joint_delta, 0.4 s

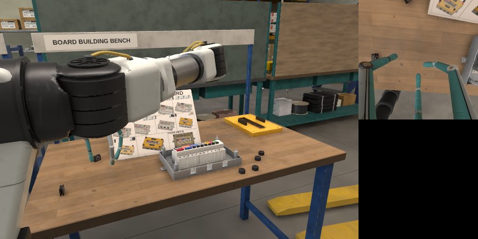R joints 100 59 -105 109 -89 82 -16, 463 -240 98, 1 -1 -100, -42 -91 0, 65, tips 0 -72 200, 20 11 199, -19 11 200. Torso joints 379. Base. Camera -373 -204 497, 89 -33 -30, -35 -93 -3

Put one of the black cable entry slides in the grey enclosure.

R460309506471489470470499t500499500i500500500m500501499 T502 B500500500
